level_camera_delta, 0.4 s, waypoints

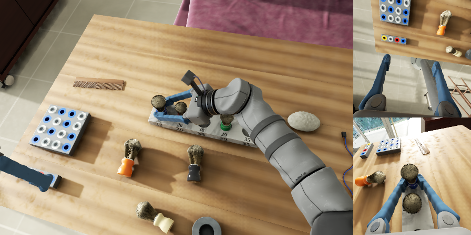R -107 671 389, -82 53 24, 28 0 96, 27. L -371 495 155, 0 100 0, 96 0 -29, 124. Camera 718, -8 88 47, 100 10 0

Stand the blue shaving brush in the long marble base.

R502499499499500500516 L500500500
